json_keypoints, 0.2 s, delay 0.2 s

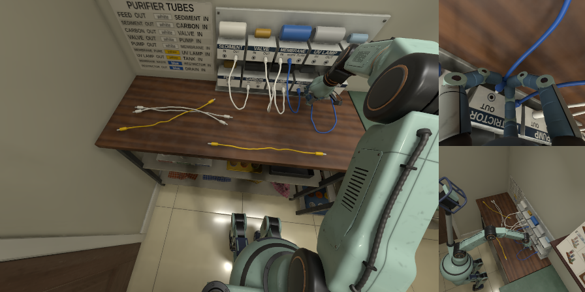R 638 -153 46, 30 5 -95, -11 99 1, 8, tips 0 -26 131, 4 -3 133, -5 -1 133. Base. Head 6 60. Camera 45 217 565, 49 5 -87, 10 -100 0
{"arm": {"points": [601.9, -158.8, 160.5, 639.2, -167.3, 45.9, 636.0, -139.2, 46.3], "thumb": [0.0, -25.7, 131.4], "index": [4.4, -2.9, 132.9], "middle": [-5.2, -1.2, 132.7]}, "base": [0.0, 0.0, 0.000], "head": [0.098, 1.052]}

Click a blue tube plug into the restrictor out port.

{"arm": {"points": [609.0, -160.6, 167.3, 647.0, -175.4, 52.8, 642.6, -136.8, 53.0], "thumb": [0.0, -19.4, 128.4], "index": [-14.7, -8.9, 115.9], "middle": [13.9, -8.1, 116.6]}, "base": [0.1, 0.0, 0.000], "head": [0.098, 1.050]}
